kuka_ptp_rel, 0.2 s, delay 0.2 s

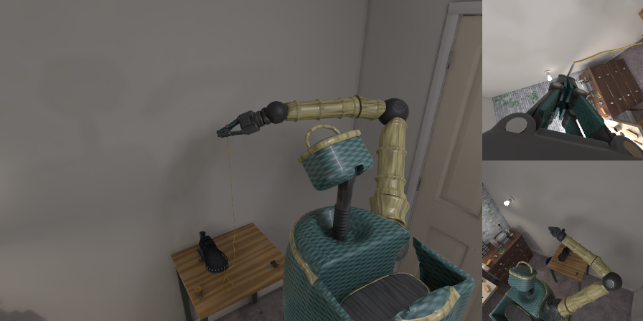R joints 141 38 78 116 106 25 -32, 606 134 870, 44 83 -35, -56 -5 -83, 1. Torso joints 790. Camera -470 522 1313, 82 -35 -45, -42 -91 -5

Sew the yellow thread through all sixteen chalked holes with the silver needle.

PTP_REL {A1 -2.61, A2 0.29, A3 -1.14, A4 2.87, A5 -16.26, A6 4.75, A7 21.24}
GRIP(0.0)
SET_torso({t1 -0.9})
